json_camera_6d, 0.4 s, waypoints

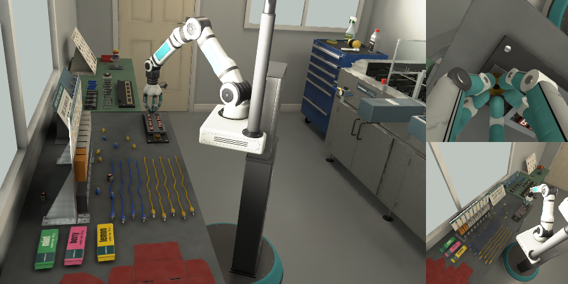R -344 -187 2292, -8 90 42, -11 42 -90, 18, tips 0 -17 146, 15 -5 146, 10 14 147, -10 13 146, -17 -5 147. Base. Camera 883, 8 -90 -42
{"arm": {"position": [-0.344, -0.187, 2.292], "rotation": [0.991, 0.118, -0.066, -0.110, 0.415, -0.903], "gripper": 0.018, "thumb": [0.000, -0.017, 0.146], "index": [0.015, -0.005, 0.146], "middle": [0.010, 0.014, 0.147], "ring": [-0.010, 0.013, 0.146], "little": [-0.017, -0.005, 0.147]}, "base": [0.000, 0.000, 0.000]}

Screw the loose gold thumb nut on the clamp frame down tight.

{"arm": {"position": [-0.344, -0.188, 2.292], "rotation": [0.824, -0.183, 0.536, 0.561, 0.393, -0.729], "gripper": 0.018, "thumb": [0.000, -0.017, 0.147], "index": [0.015, -0.005, 0.146], "middle": [0.010, 0.014, 0.147], "ring": [-0.010, 0.013, 0.146], "little": [-0.016, -0.005, 0.147]}, "base": [0.000, 0.000, 0.000]}
